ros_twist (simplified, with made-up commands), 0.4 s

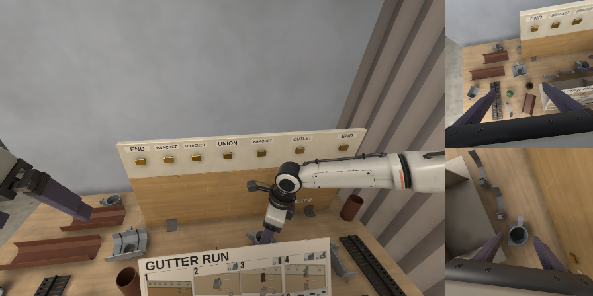R 489 -190 98, 6 9 -99, 87 -50 1, 81. L 387 279 392, 35 0 -94, 0 -100 0, 128. Base. Camera 158 -10 659, 83 -9 -54, -11 -99 0

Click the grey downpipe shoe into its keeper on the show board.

right_twist: {linear: {x: 0.007, y: 0.013, z: -0.129}, angular: {x: 0.01, y: 0.00, z: 0.02}}
right_gripper: {position: 0.081}
left_twist: {linear: {x: 0.000, y: 0.000, z: 0.000}, angular: {x: 0.00, y: 0.00, z: 0.00}}
left_gripper: {position: 0.128}
cmd_vel: {linear: {x: 0.000, y: 0.000}, angular: {z: 0.000}}
